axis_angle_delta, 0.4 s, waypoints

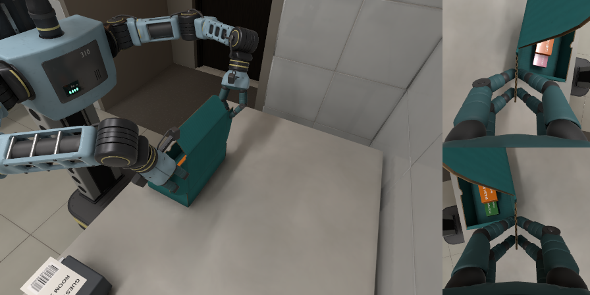R 600 -149 184, 11 46 -88, 98 -20 2, 0, tips 19 -7 130, 19 6 130, -19 6 131, -19 -7 131. L 601 150 184, 11 -45 -88, -98 -20 -2, 0, tips 19 7 130, 19 -6 130, -19 -7 130, -19 6 130. Base. Camera 864 -431 684, -31 62 -72, 88 48 4

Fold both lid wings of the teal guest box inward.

right position: -2.4 1.4 0.1; rotation: 0.02 0.00 -1.00 38.1; thumb: 0.0 1.4 -0.7; index: 0.0 -2.1 -1.2; middle: 0.0 -2.4 -1.5; ring: 0.0 2.3 -1.3
left position: -2.3 -1.3 0.1; rotation: -0.03 0.00 1.00 38.1; gripper: 0.0; thumb: 0.0 -1.4 -0.7; index: 0.0 2.2 -1.3; middle: 0.0 2.2 -1.3; ring: 0.0 -2.2 -1.3
base: 0.0 0.0 0.0
